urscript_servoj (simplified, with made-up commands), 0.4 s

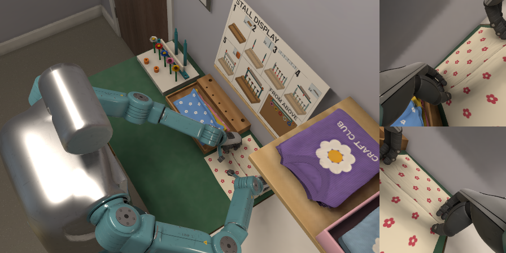R joints 63 39 -82 76 34 -45 59, 595 -250 16, 0 0 -100, 100 -2 0, 21, tips 14 20 125, 21 56 127, 4 57 126. L joints 62 -11 -75 39 19 -55 64, 599 -51 15, 0 0 -100, -100 2 0, 15, tips 15 -34 125, 21 -70 126, 4 -59 126. Torso joints 314. Base. Camera 63 -550 1399, 28 42 -86, 85 -53 2
right: servoj([1.0947, 0.6794, -1.4364, 1.3304, 0.5887, -0.7935, 1.0283])
right: rq_move(198)
right: set_thumb([0.014, 0.020, 0.125])
right: set_index([0.021, 0.056, 0.127])
right: set_middle([0.004, 0.057, 0.126])
left: servoj([1.0865, -0.1935, -1.3155, 0.6748, 0.3256, -0.9552, 1.1112])
left: rq_move(214)
left: set_thumb([0.015, -0.034, 0.125])
left: set_index([0.021, -0.070, 0.126])
left: set_middle([0.004, -0.059, 0.126])
set_torso([0.314])
set_base([0.000, 0.000, 0.0000])

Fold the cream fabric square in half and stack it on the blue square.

right: servoj([1.0934, 0.6742, -1.4398, 1.3192, 0.6011, -0.7927, 1.0187])
right: rq_move(219)
right: set_thumb([0.015, 0.021, 0.125])
right: set_index([0.021, 0.051, 0.126])
right: set_middle([0.004, 0.048, 0.125])
left: servoj([1.0847, -0.2001, -1.3151, 0.6571, 0.3335, -0.9505, 1.1029])
left: rq_move(236)
left: set_thumb([0.015, -0.042, 0.125])
left: set_index([0.021, -0.069, 0.126])
left: set_middle([0.004, -0.057, 0.126])
set_base([0.000, 0.000, 0.0001])
